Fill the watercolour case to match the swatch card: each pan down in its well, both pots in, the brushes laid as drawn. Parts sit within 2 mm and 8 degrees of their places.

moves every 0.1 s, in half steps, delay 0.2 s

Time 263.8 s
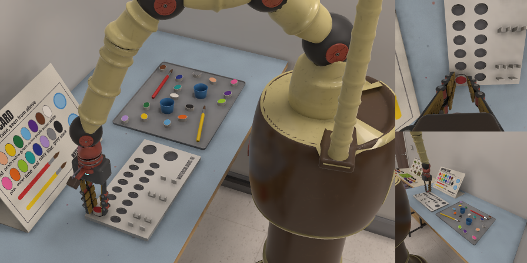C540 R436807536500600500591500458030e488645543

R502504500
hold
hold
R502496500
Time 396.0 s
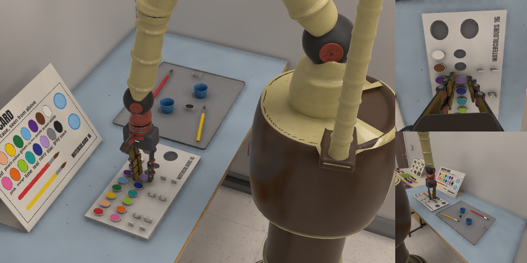C540 R466807569500600500591500458030e497637565

R502500502
hold
hold
R502496500
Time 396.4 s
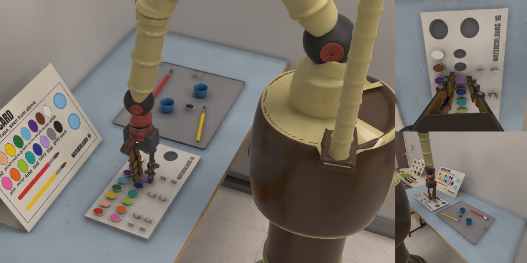C540 R466808569500600500591500458030e497638565

hold
hold
hold
R504498503500500500512
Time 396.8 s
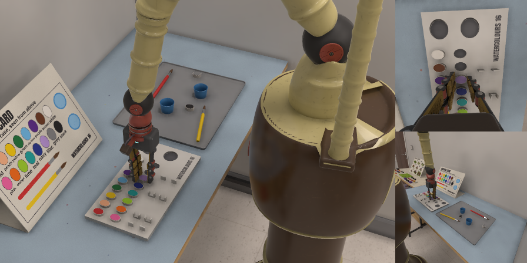C540 R466808569500600500591500458030e497637565

hold
hold
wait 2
R502496500
hold
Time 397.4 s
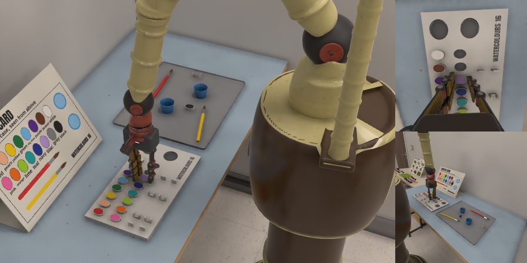C540 R466808569500600500591500458037e497638565

R502486500
R504472503
R507456518
R514448542500498500500
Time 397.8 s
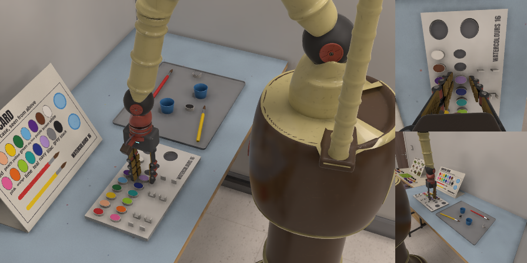C540 R466806569500600500591500458042e498635565

R523454574
R534468603500496500500
R538482620500494500500
R539492625500494500500
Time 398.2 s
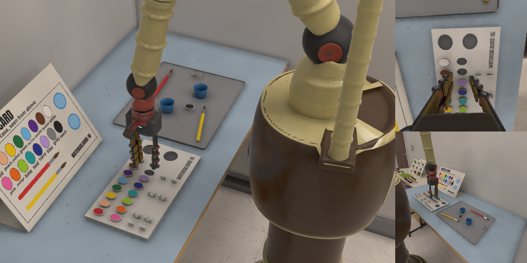C540 R469797580500600500591500459042e505627576

R537496624500494498500
R538498622502492498500
R540498623502492498500
R540498623502492498500
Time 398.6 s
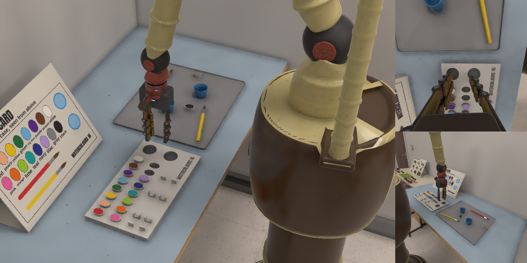C540 R477795607500600499593500464042e511627594

R537498624502492500500
R537498624502492500500
R539498625502492498500
R538498622502492498500
